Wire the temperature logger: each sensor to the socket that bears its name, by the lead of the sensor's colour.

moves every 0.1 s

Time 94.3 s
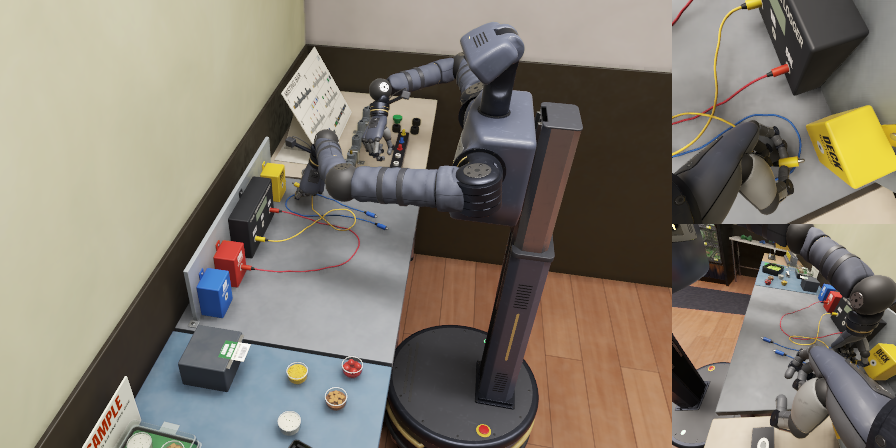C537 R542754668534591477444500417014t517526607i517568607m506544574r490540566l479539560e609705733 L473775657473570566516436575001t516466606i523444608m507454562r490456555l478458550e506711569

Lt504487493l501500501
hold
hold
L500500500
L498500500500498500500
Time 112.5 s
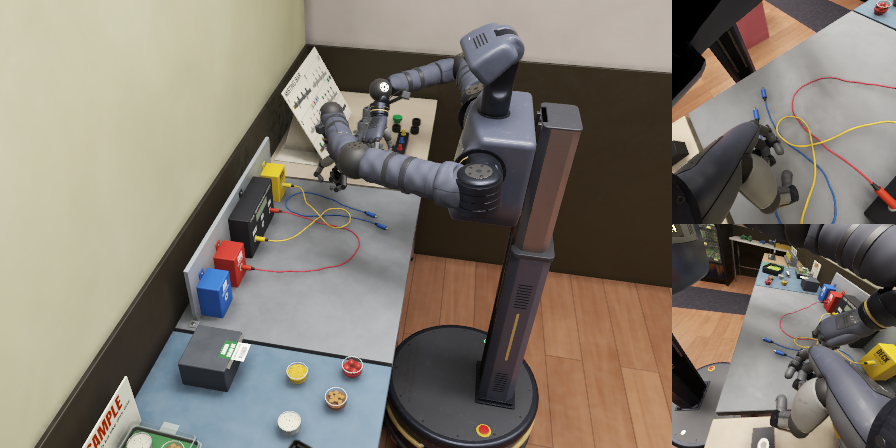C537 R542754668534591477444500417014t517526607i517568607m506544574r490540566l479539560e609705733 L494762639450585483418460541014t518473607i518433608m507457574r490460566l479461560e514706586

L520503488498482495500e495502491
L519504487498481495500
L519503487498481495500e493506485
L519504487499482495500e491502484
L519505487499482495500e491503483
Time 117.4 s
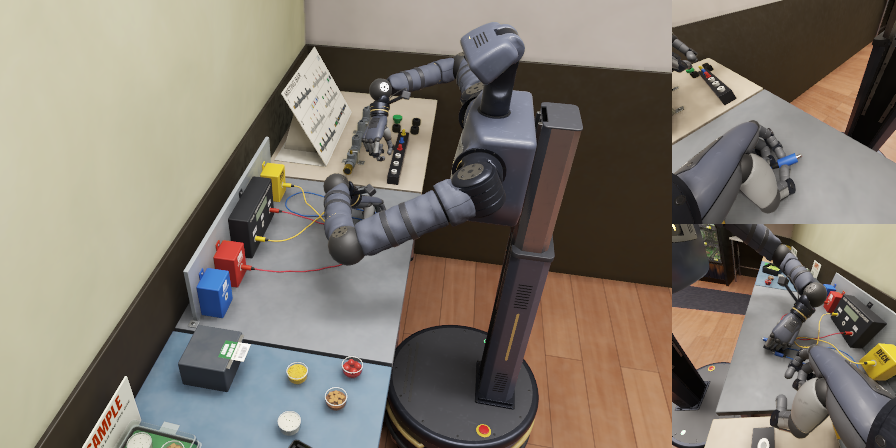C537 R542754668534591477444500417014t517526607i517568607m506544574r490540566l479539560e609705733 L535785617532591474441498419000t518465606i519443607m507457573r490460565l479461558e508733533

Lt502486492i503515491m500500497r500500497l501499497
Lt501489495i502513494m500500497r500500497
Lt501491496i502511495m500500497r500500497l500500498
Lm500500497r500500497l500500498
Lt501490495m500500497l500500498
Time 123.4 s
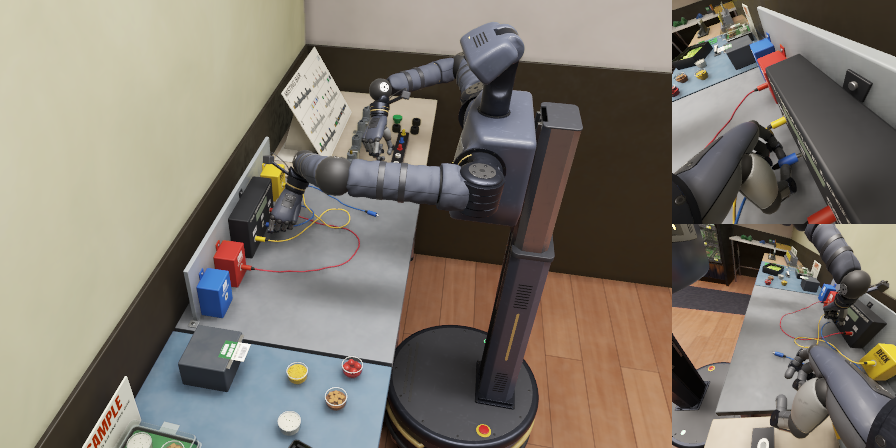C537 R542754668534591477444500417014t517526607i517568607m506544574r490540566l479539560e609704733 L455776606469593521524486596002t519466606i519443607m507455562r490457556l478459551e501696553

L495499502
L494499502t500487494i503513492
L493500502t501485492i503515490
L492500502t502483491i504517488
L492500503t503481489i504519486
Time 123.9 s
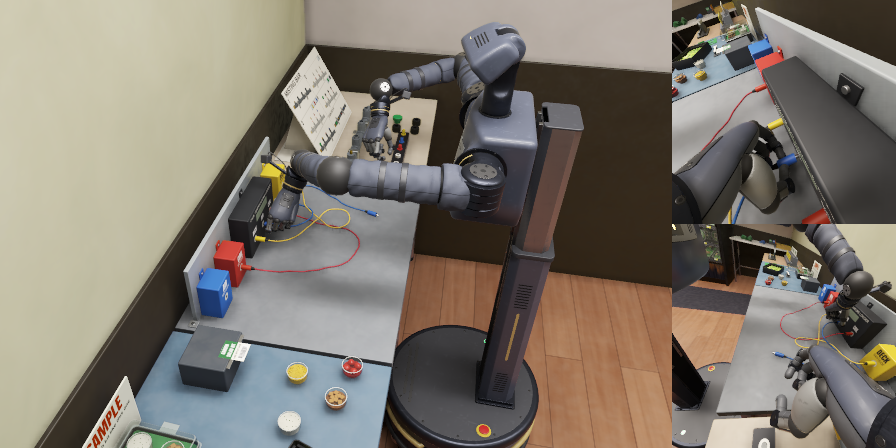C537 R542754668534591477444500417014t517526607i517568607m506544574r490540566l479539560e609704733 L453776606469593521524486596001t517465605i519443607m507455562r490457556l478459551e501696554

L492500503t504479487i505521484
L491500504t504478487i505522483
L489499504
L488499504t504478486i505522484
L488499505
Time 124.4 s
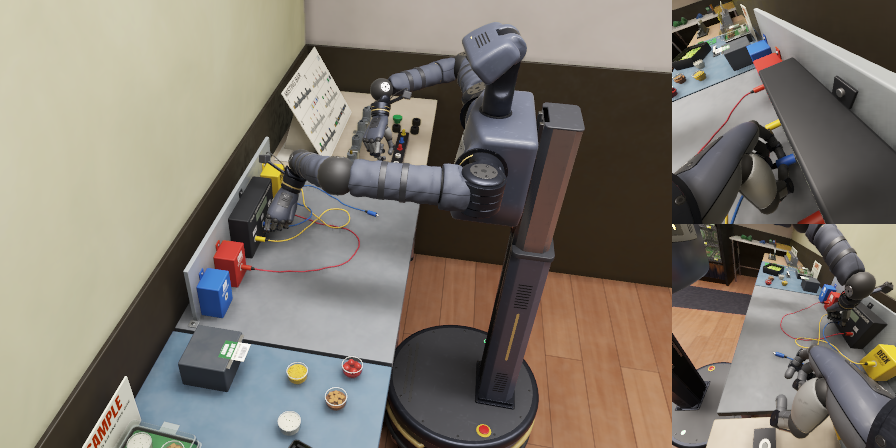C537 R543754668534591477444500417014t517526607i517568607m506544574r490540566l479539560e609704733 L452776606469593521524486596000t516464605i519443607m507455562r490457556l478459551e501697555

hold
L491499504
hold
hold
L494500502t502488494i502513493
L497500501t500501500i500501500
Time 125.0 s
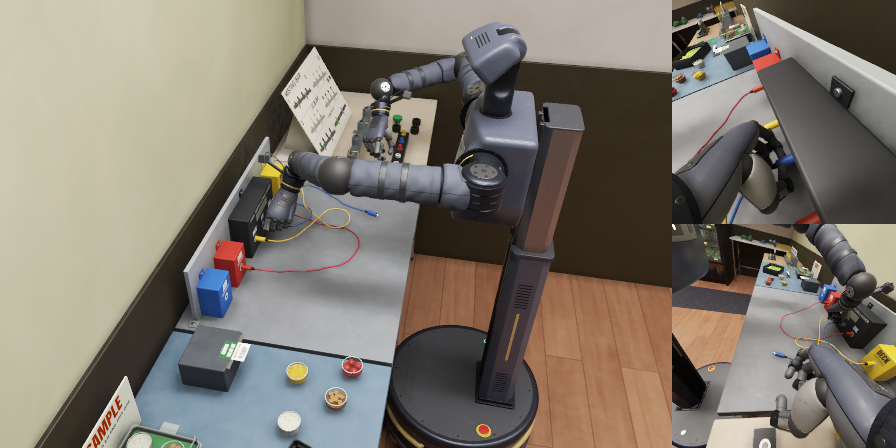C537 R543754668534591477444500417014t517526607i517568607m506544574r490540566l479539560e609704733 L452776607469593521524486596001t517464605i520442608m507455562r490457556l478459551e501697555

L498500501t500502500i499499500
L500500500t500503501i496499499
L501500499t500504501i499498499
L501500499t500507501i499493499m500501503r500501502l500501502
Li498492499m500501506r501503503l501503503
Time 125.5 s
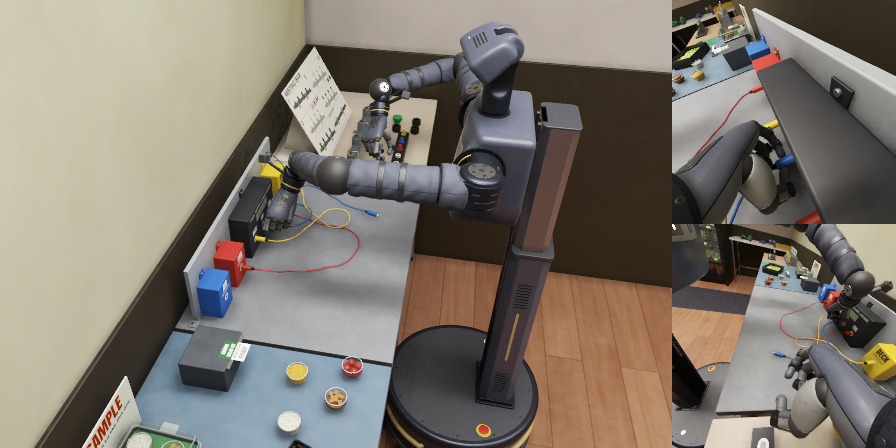C537 R542754668534591477444500417014t517526607i517568607m506544574r490540566l479539560e609704733 L452776607469593521524486596008t516470606i519438608m507455563r490458556l478459551e501696554

Lt501503500i499495500r500502506l501501505
L501499500t501501500i499498500m500500506r500501504l501501503
L504494500500499500500m500500506l500500502
L507487501500498500500r500500502l500500502
L511482502500495500500r500500502l500500502
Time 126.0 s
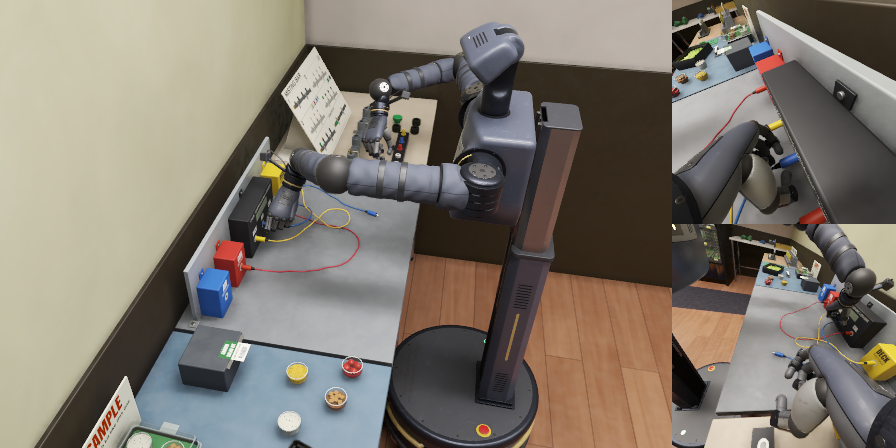C537 R542754668534591477444500417014t517526607i517568607m506544574r490540566l479539560e609704733 L453773607469593521523486596014t517473606i517432607m507456573r490460562l478461556e501695554

L515480503500491500500r500500502
L515484504500487500500r500500502l500500502
L514489504499484500500m500500501r500500502
L513493504499482500500r500500502
L512494505499482501500l501500501
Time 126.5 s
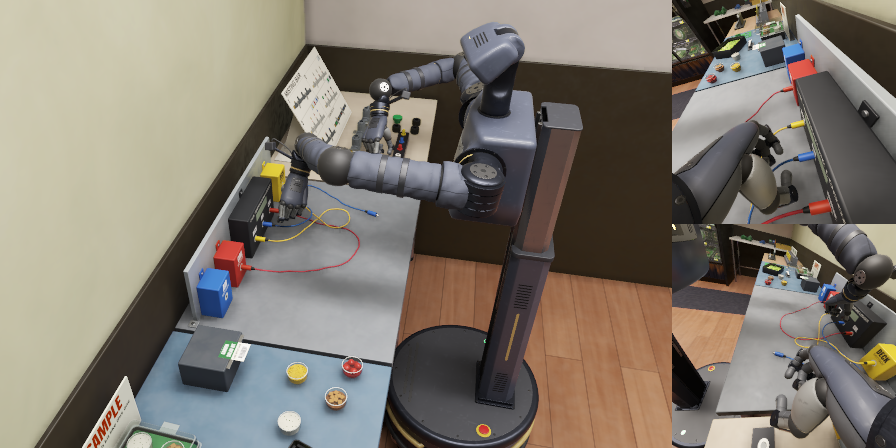C537 R542754668534591477444500417014t517526607i517568607m506544574r490540566l479539560e609704733 L461765608464593512498487599014t517473606i517432607m507456574r490460565l478461559e502692558

L513495505499482501500
L514496505499482500500
L515496505499482500500
L515497505499482500500e503512512
L515498505499482500500e502517510
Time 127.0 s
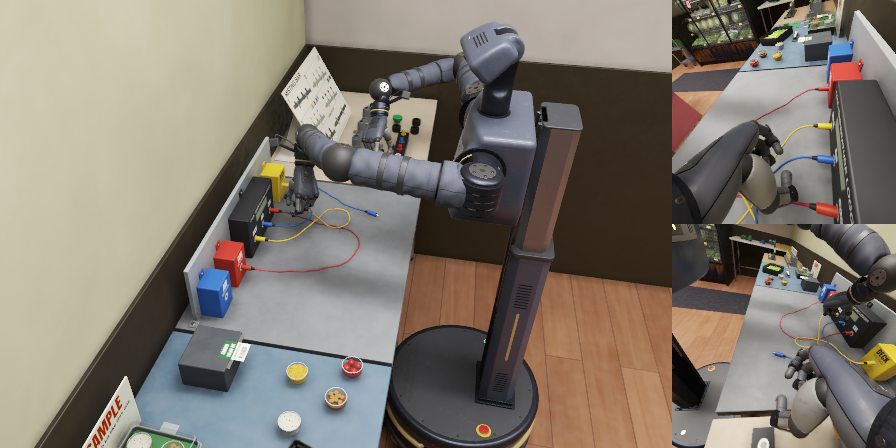C537 R542754668534591477444500417014t517526607i517568607m506544574r490540566l479539560e609705733 L469763610462592497465489593014t517473606i517432607m507456574r490460566l479461560e504696566

L516498506499482500500e504517509
L516498506499482500500e504513511
L517499506500482500500e504505510
L517500507500482500500e504502511
L517500507499482500500e505498511
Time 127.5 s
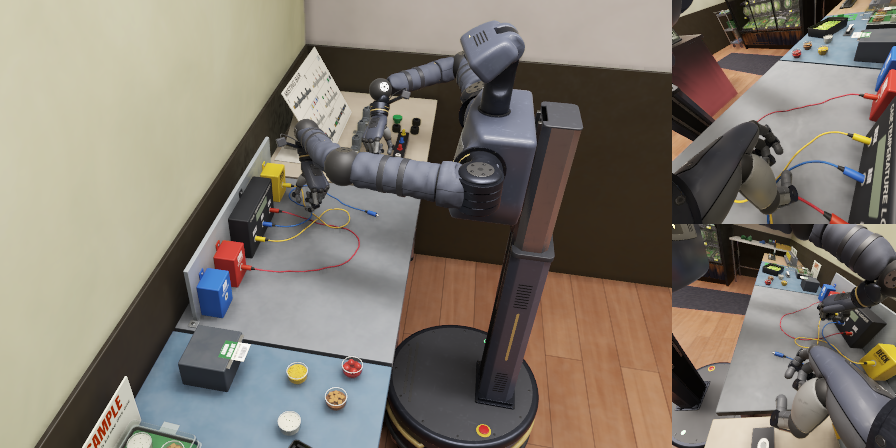C537 R542754668534591477444500417014t517526607i517568607m506544574r490540566l479539560e609704733 L478762613465592484436489576014t517473606i517432607m507456574r490460566l479461560e506701572

L517501506499482499500e504501509
L517500507499482499500e504501509
L518502507499481500500e503504508
L518502507500482500500e501504505
L518502507500482499500
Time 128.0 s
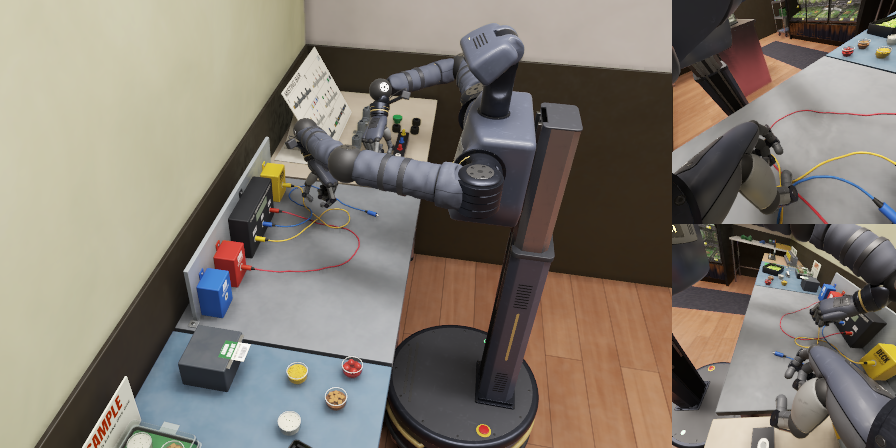C537 R542754668534591477444500417014t517526607i517568607m506544574r490540566l479539560e609705733 L488763617474592471414491550014t517473606i517432607m507456574r490460566l479461560e508702576

L518502506500482499500
L518503506499482499500
L517504506499482499500
L517504507500482500500
L517504507500482500500
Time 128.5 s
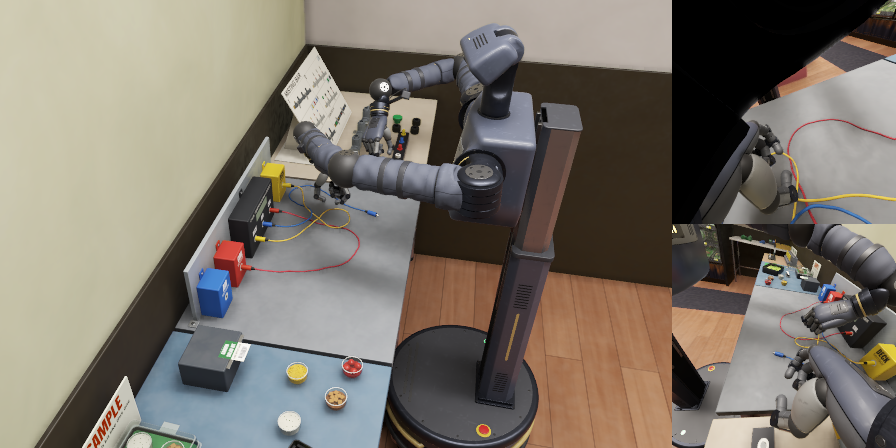C537 R542754668534591477444500417014t517526607i517568607m506544574r490540566l479539560e609705733 L498765620486592463402492518014t517473606i517432607m507456574r490460566l479461560e508706575

L518504507500482499500
L517505506500482499500
L516505506500481499500
L517505506500481499500
L517505506500482499500
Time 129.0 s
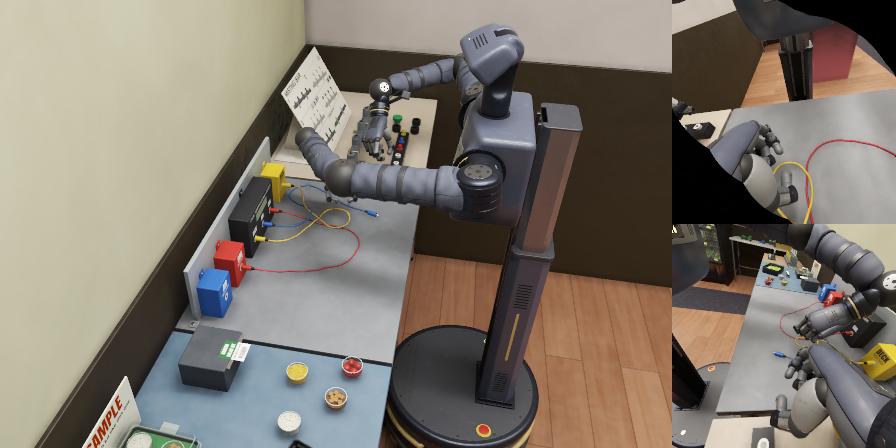C537 R542754668534591477444500417014t517526607i517568607m506544574r490540566l479539560e609705733 L508767624501592460402494483014t517473606i517432607m507456574r490460566l479461560e506709569

L516506506500482499500
L515506505500482499500
L514506505500482499500
L514506505501482499500
L514506505501482499500
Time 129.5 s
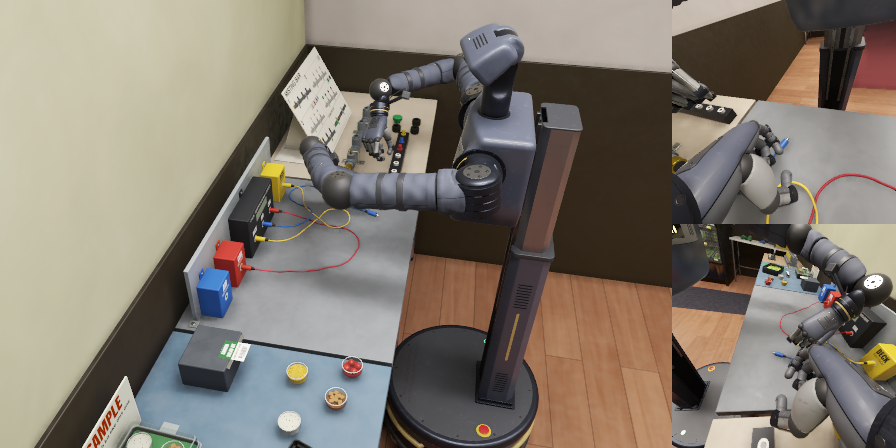C537 R542754668534591477444500417014t517526607i517568607m506544574r490540566l479539560e609705733 L517771627515592463413495452014t517473606i517432607m507456574r490460566l479461560e504713561

L513506504500482499500
L513506504500482499500
L512507504500482499500
L511507503501482499500
L510506502501482499500
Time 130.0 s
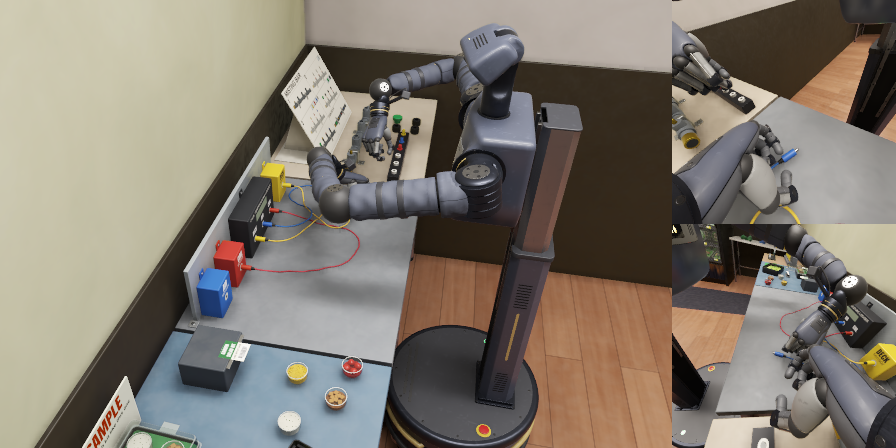C537 R542754668534591477444500417014t517526607i517568607m506544574r490540566l479539560e609705733 L524774629528591471434496425014t517473606i517432607m507456574r490460566l479461560e502716551

L509505502501484500500
L506504502500488500500
L504503501500492499500
L502502501
L501501500500499500500
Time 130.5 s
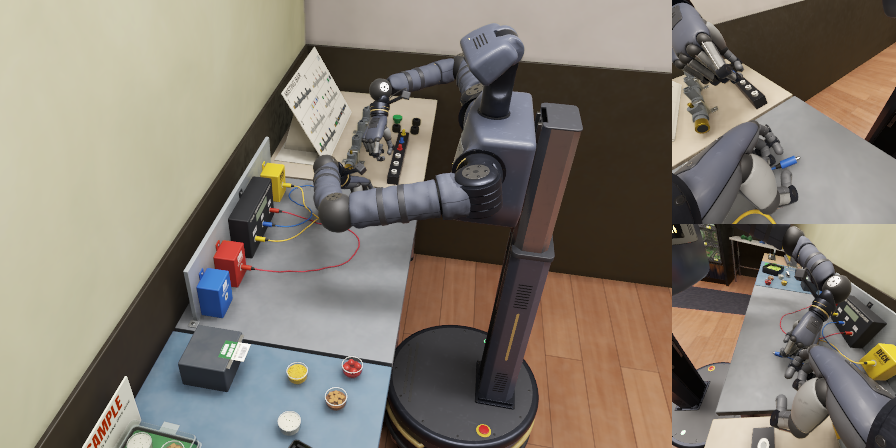C537 R542754668534591477444500417014t517526607i517568607m506544574r490540566l479539560e609705733 L527776630534591477450497414014t517473606i517432607m507456574r490460566l479461560e502717545

L500500500
hold
L500500500
L502504503
L503509505
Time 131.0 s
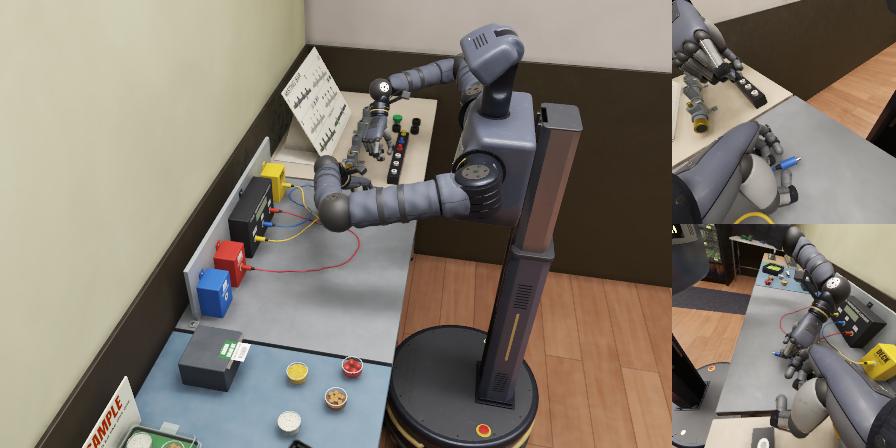C537 R542754668534591477444500417014t517526607i517568607m506544574r490540566l479539560e609705733 L528777631534591477450497414014t517473606i517432607m507456574r490460566l479461560e502717545

L504512506
L503514506501500501500
L502513503
L501511501
L500509500500500500500
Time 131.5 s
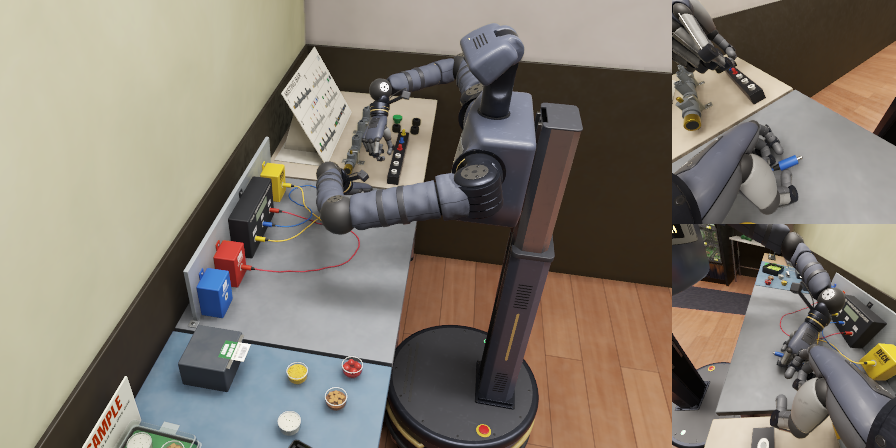C537 R542754668534591477444500417014t517526607i517568607m506544574r490540566l479539560e609705733 L529784633533592478450497414014t517473606i517432607m507456574r490460566l479461560e503721548

L500507500
hold
hold
Lt500496501i500503501
Li500504501
Lt500496500i500504501
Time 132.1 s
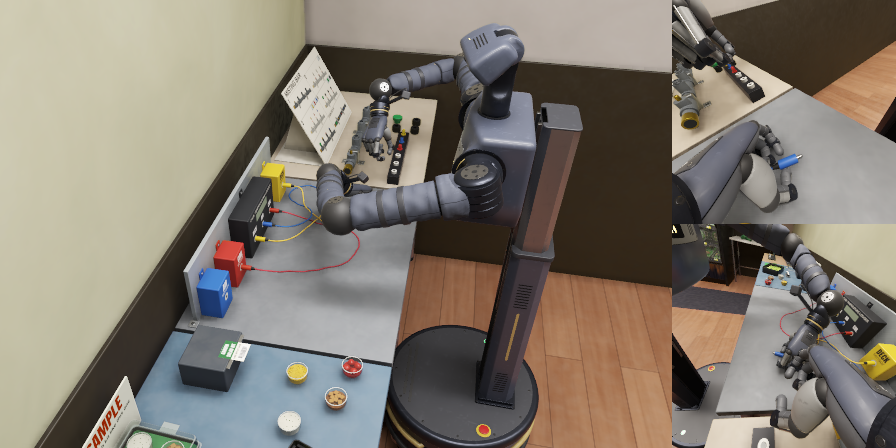C537 R542754668534591477444500417014t517526607i517568607m506544574r490540566l479539560e609705733 L529785633534592478450498414010t517470607i517435607m507456574r490460566l479461560e504722548

Li500505501
Lt500498500i500505500
Li500505500
Lt500498500i500505500
Lt500497500i500505500
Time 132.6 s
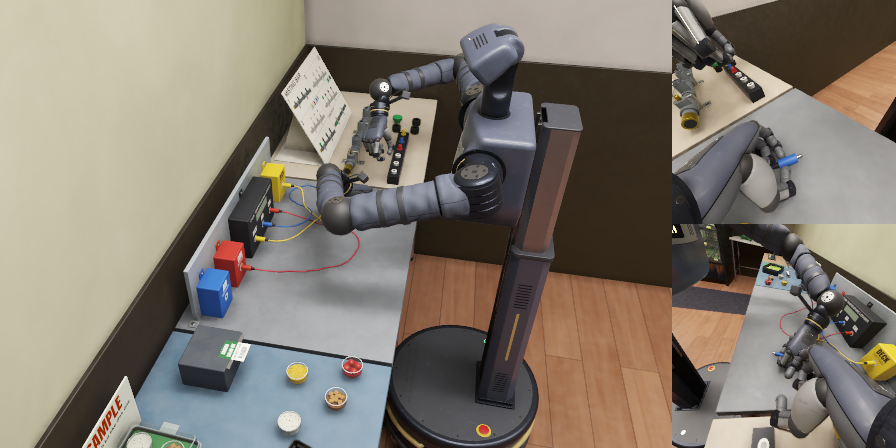C537 R542754668534591477444500417014t517526607i517568607m506544574r490540566l479539560e609705733 L529785633534592478450498414004t517467607i518441608m507456574r490460566l479461560e504722548

L500501499t501497498i501504498m500500499l500500499
Lt502487492i503512492m500500497r500500497l500500498
Lt503479486i504519486l501500497
Lt502482490i501516489m500500497r500500497
Lt502488493i499512493m500500497r500500497l501499497
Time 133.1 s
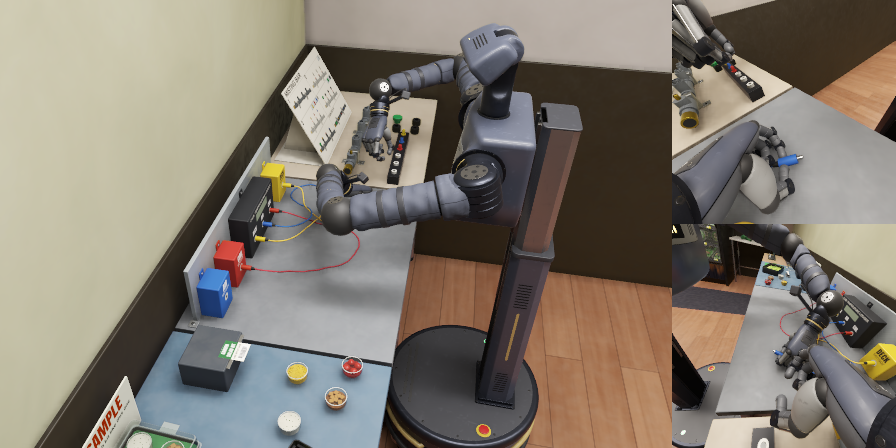C537 R542754668534591477444500417014t517526607i517568607m506544574r490540566l479539560e609705733 L529785633534592478450497414000t517465605i520443607m507456571r490460563l479461557e504722548

Lt502492496i500508496m500500497r500500497
Lm500500497r500500497l500500498
Lm500500497r500500497l500500498
hold
Lm500500497r500499498l500499498
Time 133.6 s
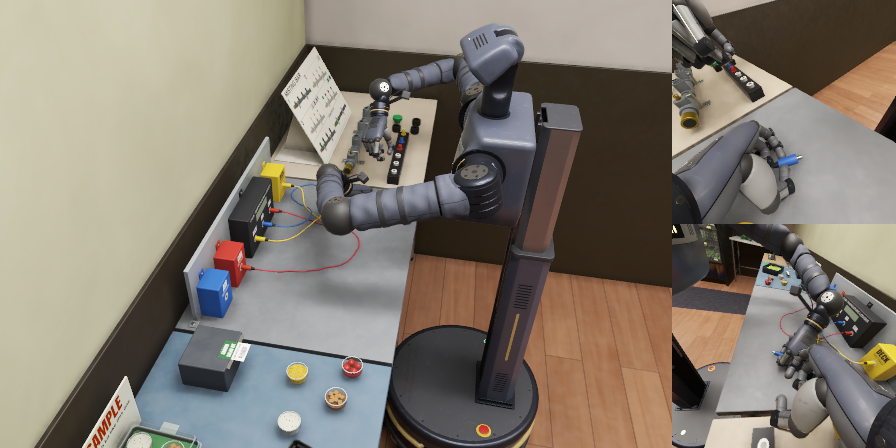C537 R542754668534591477444500417014t517526607i517568607m506544574r490540566l479539560e609705733 L529785633534592478450497414001t517465606i519443607m507456566r490460559l479460553e504722548

L499497499500501500500
L499493498500503500500
L498488497500507500500t502491495i501509495m500499498r499499499l500499499
L497485495500510500500
L495484493500514500500
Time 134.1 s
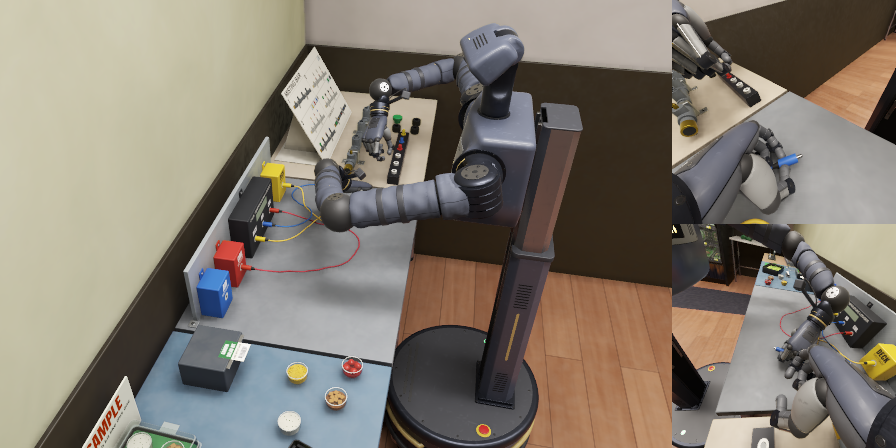C537 R542754668534591477444500417014t517526607i517568607m506544574r490540566l479539560e609705733 L528781632531592475442497419001t518465606i519443607m507455563r490459557l478459552e503720549

L494484491500517499500r500499499
L493486489500518499500
L491488487500518500500
L490489484500519500500
L489490483500519500500
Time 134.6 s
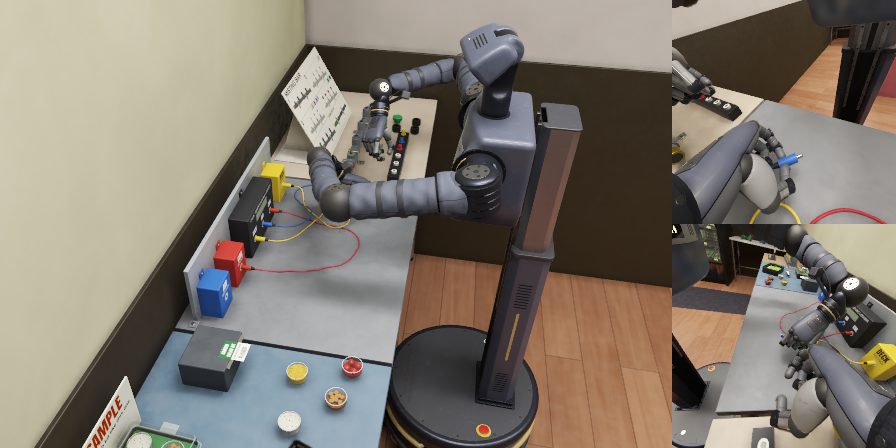C537 R542754668534591477444500417014t517526607i517568607m506544574r490540566l479539560e609705733 L523774625522592466418498442001t518465606i519443607m507455563r490458556l478458551e503716554

L488491481500519500500
L486492479499519500500
L485493477499519500500t501490495r500499499
L484493476500518500500t502487493i503512493
L483494475500518500500t501491495i502509495l500499499
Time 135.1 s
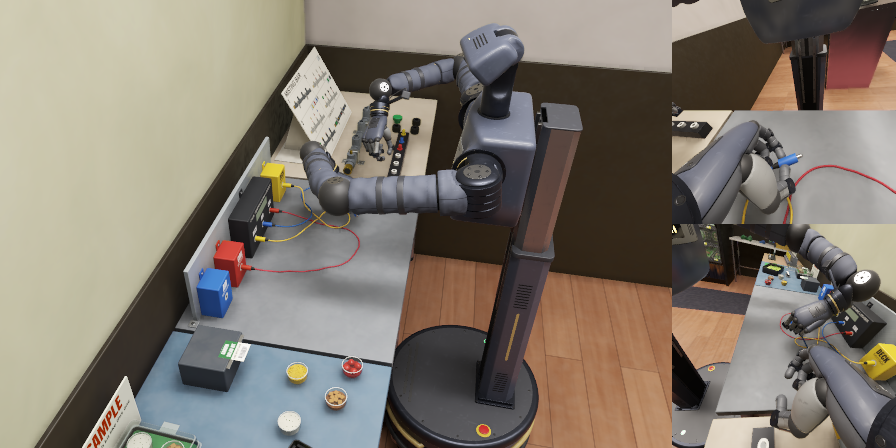C537 R542754668534591477444500417014t517526607i517568607m506544574r490540566l479539560e609705733 L514769613509592461403498474001t518465606i519443607m507455563r490457556l478458551e502711554

L482496473499519500500
L481497472499519500500
L481497472500519500500t502489494i502511493e498488492
L481497471500519500500t502486492i502513491l500501500e497483493
L480498469499518500500t501490495i501510494e497481492
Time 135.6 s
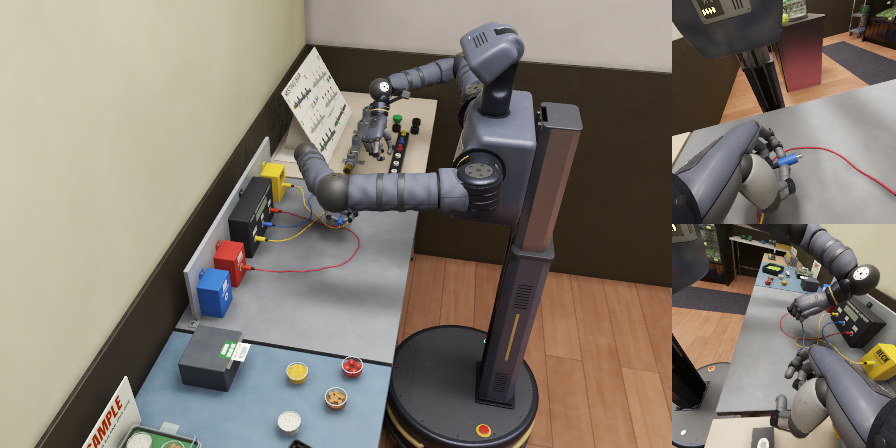C537 R542754668534591477444500417014t517526607i517568607m506544574r490540566l479539560e609705733 L503767598494592460400498509001t518465605i519443607m507455563r490457555l478458551e501706550

L479499469499518500500t501492496i501508495e498480490
L478499469500519500500e498484489
L478500468500519499500t501490495i502510495e499483487
L478501468500519499500t501492495i502509495e500477489
L477501468500519500500t501490495i502510495e501474489
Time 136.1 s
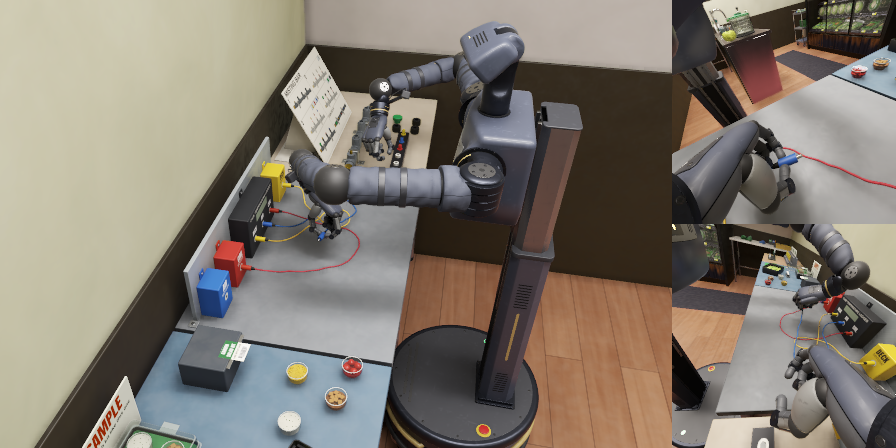C537 R542754668534591477444500417014t517526607i517568607m506544574r490540566l479539560e609704733 L491767581482592464410499543001t518465605i519443607m507455563r490457555l478458551e500695544

L477502468500519500500t502488494i503512493
L477501468499518500500t502485492i503514491
L477502468499518500500t502486492
L477503468500519500500t502488494i503511493
L477504469500519500500t501492496i502509495
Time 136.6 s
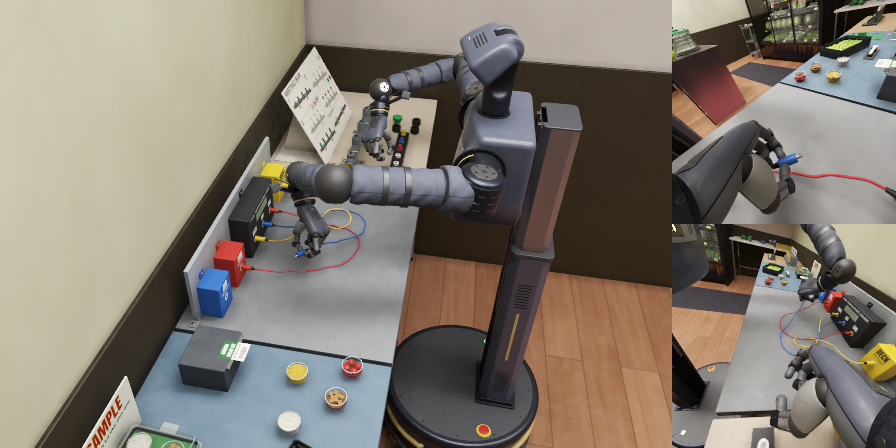C537 R542754668534591477444500417014t517526607i517568607m506544574r490540566l479539560e609705733 L478769564471592473430499572001t518465605i519443607m507455563r490457555l478458551e500689534

L477503469500519500500t501489495i502511494
L477503470500518500500t502487493i503513492
L478504471500518500500t502484491i503515490
L478504472500519501500t502487493i503513492
L478504472499519501500t501491495i502510494m500500499l501499500
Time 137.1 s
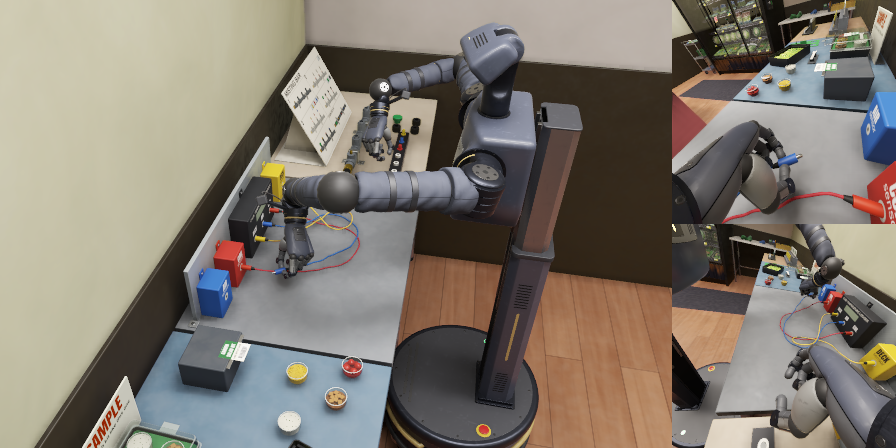C537 R542754668534591477444500417014t517526607i517568607m506544574r490540566l479539560e609705733 L465771548463592485460499592001t518465605i519443607m507455563r490457555l478458551e503686521

L479505473499519500500e508504471
L480505475500518500500e509509469
L480505476500518500500e511509469
L480505478500519500500t502488494i503512493m500500501e513512468
L481504480500519501500t501490495i502510494e514513469
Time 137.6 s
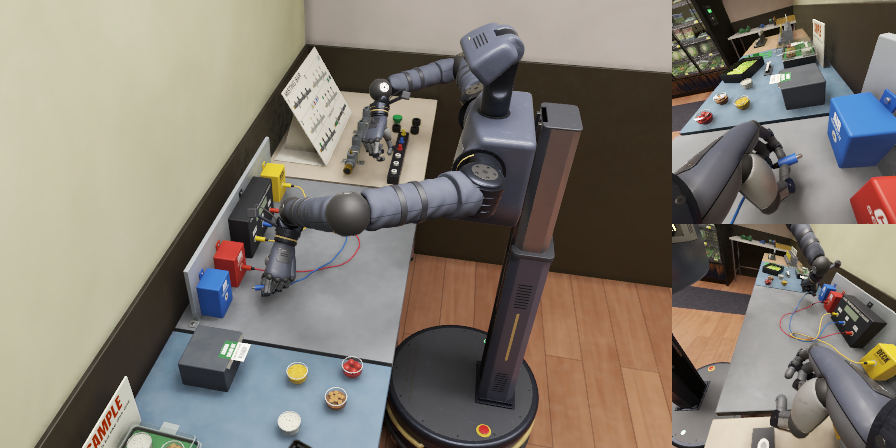C537 R542754668534591477444500417014t517526607i517568607m506544574r490540566l479539560e609705733 L453774536460592498494500600001t518465605i519443607m507455562r490457555l478458551e508691505

L483504482500518501500e512509476
L485504484500516501500t502488494i503512493
L489503488500512500500t502485492i503514491l500501500
L493502493500508500500t502486492
L496501497t501490495i502510494m500500499
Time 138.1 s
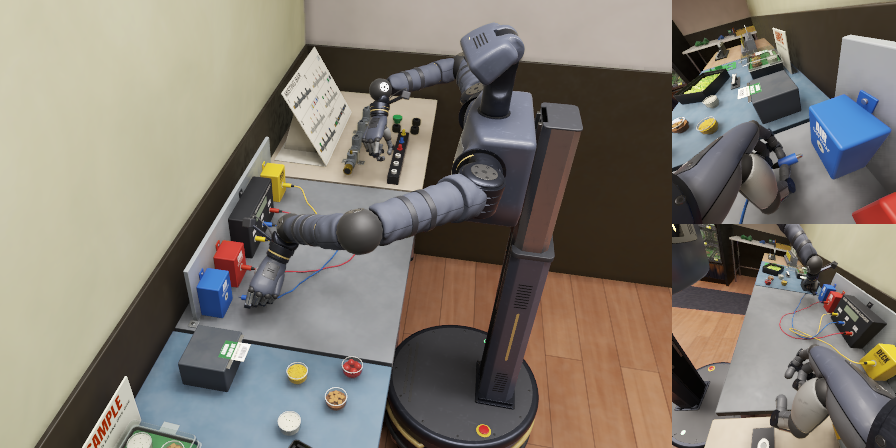C537 R542754668534591477444500417014t517526607i517568607m506544574r490540566l479539560e609705733 L446776529461592508520500598001t518465605i519443607m507455563r490457555l478458551e513693496

L499500499500501501500t501492496i502509495
hold
hold
hold
L499500500
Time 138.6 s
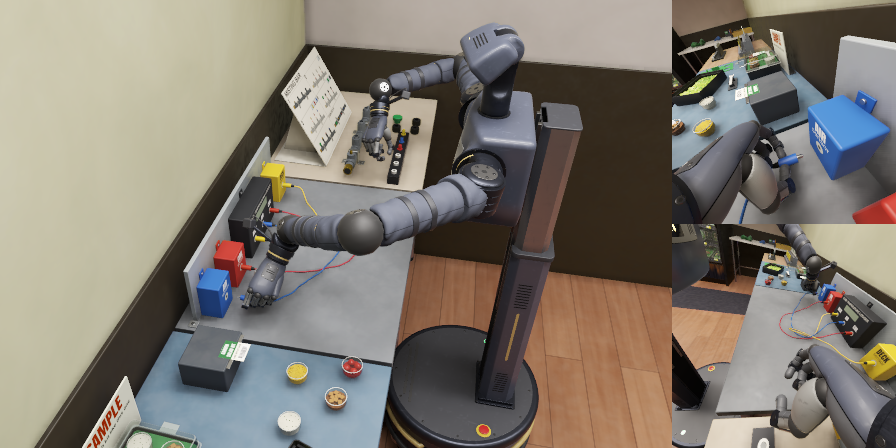C537 R542754668534591477444500417014t517526607i517568607m506544574r490540566l479539560e609705733 L445776529460591509521500598001t518465606i520443607m507455562r490457555l478458551e513693495

L495500501499499498500
L490500502499497496500
L487500502499497496500
L486500502499497497500
L488500502500498498500
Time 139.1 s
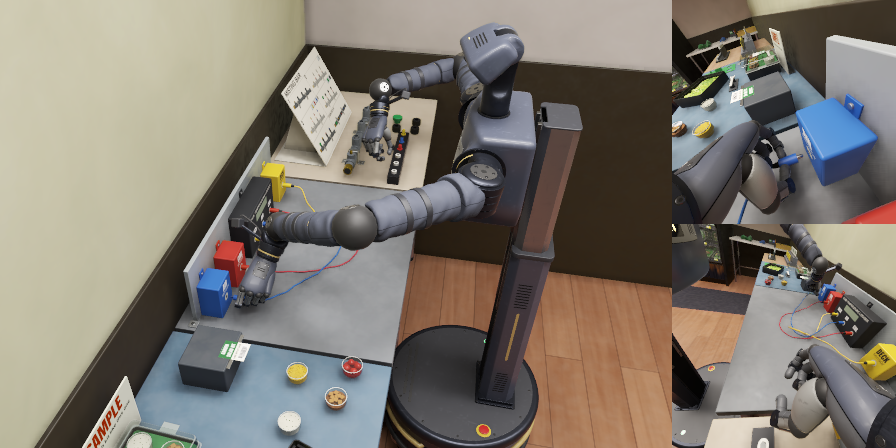C537 R542754668534591477444500417014t517526607i517568607m506544574r490540566l479539560e609705733 L440776529465593506517500599001t518465606i520443607m507455562r490457555l478458551e510693501

L491499502
L494499502
L495499502
L494500502t502489495i501511493m500500501
L493500503t503487493i502514491
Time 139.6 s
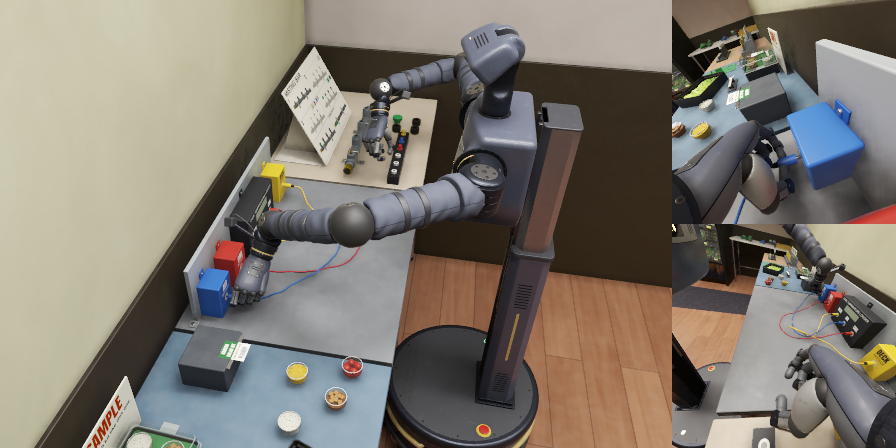C537 R542754668534591477444500417014t517526607i517568607m506544574r490540566l479539560e609705733 L438776530466594506516500599001t517465605i519443607m507455562r490457555l478458551e509694503

L493500504t504484491i503515490
L493500504t504482490i504517488
L492500504t504480488i504519486
L491500504t505479487i505520485
L490499505t505480488
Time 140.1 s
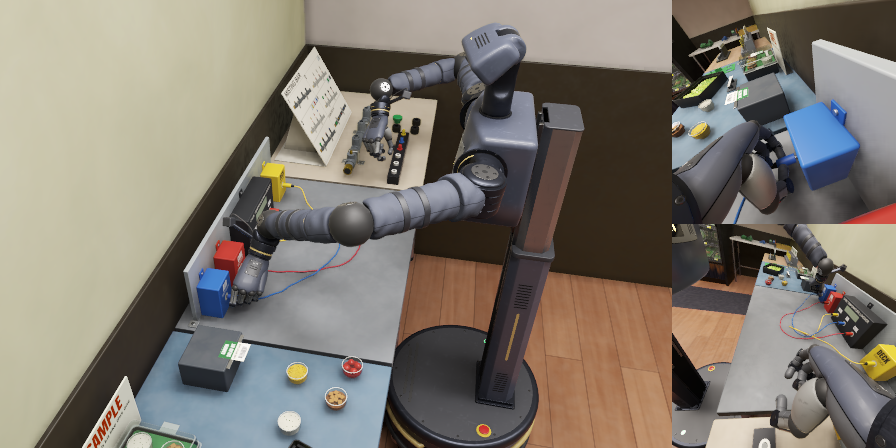C537 R543754668534591477444500417014t517526607i517568607m506544574r490540566l479539560e609705733 L437776530466594505516500599001t516464605i519443607m507455563r490457555l478458551e508695505

L489499506t504479487
L488499506
L491500506
hold
hold
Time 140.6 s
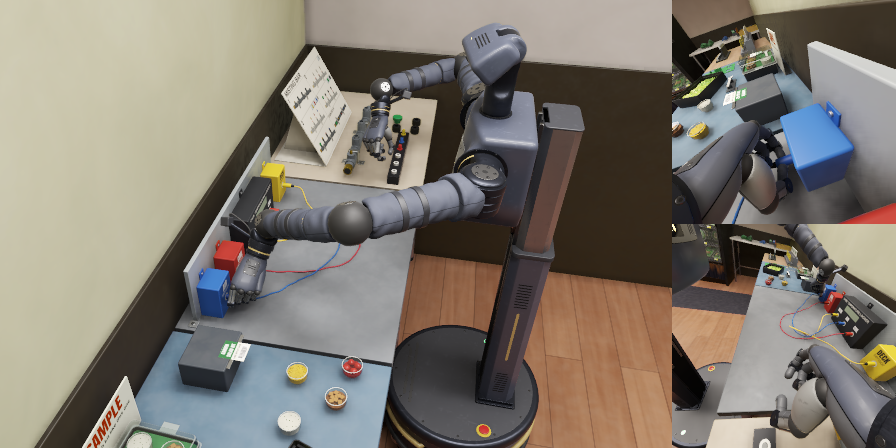C537 R543754668534591477444500417014t517526607i517568607m506544574r490540566l479539560e609705733 L435776531466594505515500599000t515464604i519442607m507455563r490457555l478458551e508695506

hold
L495499503t502489495i502512494
L498500502t500501500i500501500
L499500501t500502500i500499500
L500500500t500503500i500498500
R499500500 L501501499t500504500i500498499
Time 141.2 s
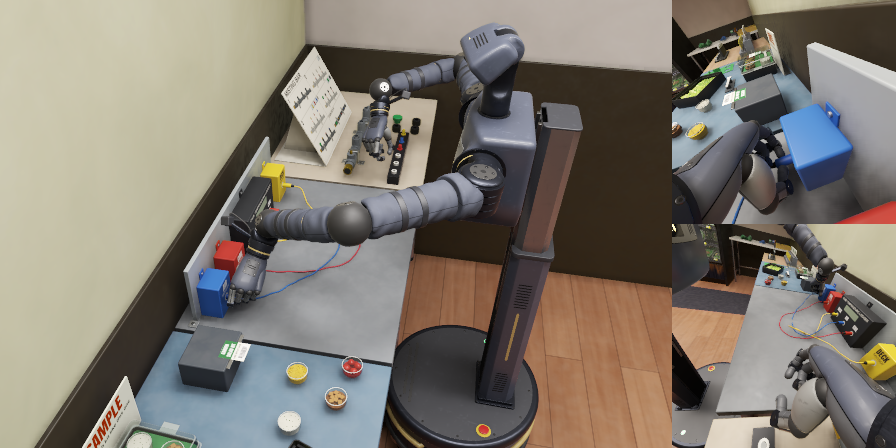C537 R542754668534591477444500417014t517526607i517568607m506544574r490540566l479539560e609705733 L435776531465594506516500599004t515466605i518439607m507455563r490457555l478458551e508694505

Lt500507502i499495500m500501503r500501502l500501501
L501500499t501505501i499494500m500501507r500502506l501502505
Lt502503501m500502507r500501504l501501504
Lm500500506r500503504l501502504
Li500500501m499500505r500502504l500501504
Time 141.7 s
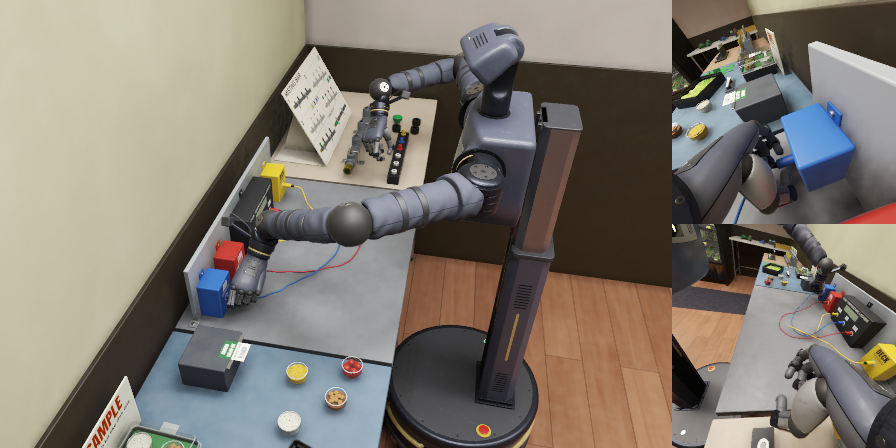C537 R542754668534591477444500417014t517526607i517568607m506544574r490540566l479539560e609705733 L436776530465594506516500599012t517472606i517433607m507457571r490459561l478461555e508694504

L502496500
L505490499m500500502l500499503
L512480498r500500502l501500502
R501500500 L521470497l501500501
L529465495r500499501
